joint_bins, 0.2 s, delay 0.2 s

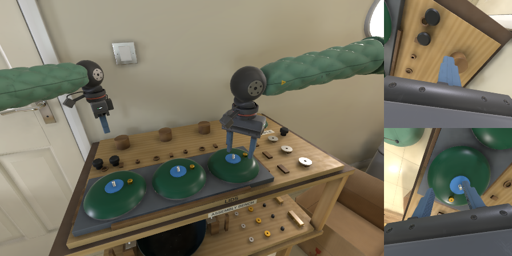R joints 114 41 -101 127 -74 82 -47, 576 -70 126, 0 1 -100, 76 65 1, 57. L joints 115 49 -111 91 106 -87 -37, 851 349 143, 0 0 -100, 97 26 0, 0. Torso joints 472. Base. Camera 182 187 455, 85 -23 -47, -28 -96 -4

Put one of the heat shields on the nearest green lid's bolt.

129 150 125 135 124 131 118 133 128 128 128 128 128 128 128 0 129 128 128 128
